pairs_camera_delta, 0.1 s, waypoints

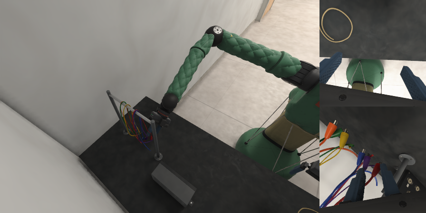R -45 154 817, -48 87 14, 77 33 55, 29. L 582 301 574, 5 62 78, -65 -58 50, 110. Base. Camera 849, -5 -62 -79

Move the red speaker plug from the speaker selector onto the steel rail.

R: position x=+3 y=-5 z=+0 rotation rx=+0.1 ry=-0.2 rz=+0.2 grip=-1 | L: position x=+0 y=+1 z=+0 rotation rx=+0.0 ry=-0.1 rz=+0.1 | base forward=+0 left=+0 turn_left=+0.0
